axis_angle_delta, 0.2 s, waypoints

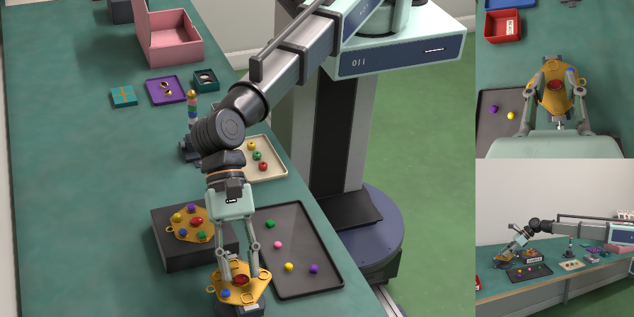R 693 -531 83, 76 -6 -65, -8 -100 0, 33. Camera 1377 -742 858, -76 23 -61, 29 96 0

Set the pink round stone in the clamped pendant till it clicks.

position: -0.1 0.0 0.1; rotation: 0.19 -0.38 0.90 0.1; gripper: 3.8
